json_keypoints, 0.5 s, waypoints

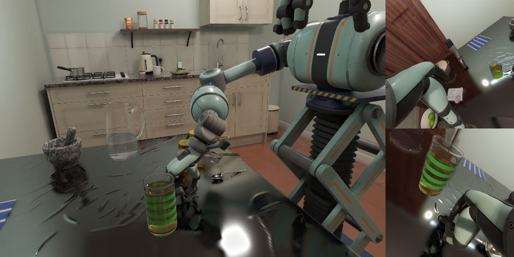R 608 58 8, 0 6 -100, 100 1 0, 0, tips 18 34 107, 19 54 107, 6 44 66, -10 42 58. L 501 376 426, 0 1 -100, -100 0 0, 96, tips 15 12 123, 21 -106 124, 4 -106 125, -13 -107 122. Camera 749 623 400, -29 -91 -31, -95 31 -3
{"right": {"points": [608.4, 50.3, 128.2, 598.1, 57.7, 8.4, 618.1, 58.0, 8.4], "thumb": [18.1, 33.9, 107.0], "index": [19.3, 53.6, 106.6], "middle": [6.3, 43.5, 65.5], "ring": [-10.1, 41.8, 58.2]}, "left": {"points": [501.4, 375.8, 546.2, 442.9, 376.3, 426.5, 558.9, 376.5, 425.9], "thumb": [15.1, 12.0, 123.1], "index": [21.1, -105.7, 124.2], "middle": [4.0, -106.2, 125.3], "ring": [-12.5, -106.9, 121.5]}}

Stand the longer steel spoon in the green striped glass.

{"right": {"points": [612.5, 4.1, 242.8, 601.1, 51.7, 132.8, 621.0, 52.4, 132.9], "thumb": [18.5, 43.2, 102.0], "index": [20.2, 48.1, 104.2], "middle": [6.3, 45.0, 63.1], "ring": [-10.2, 43.5, 55.9]}, "left": {"points": [501.0, 374.9, 547.4, 442.7, 375.6, 427.6, 558.7, 375.8, 427.2]}}
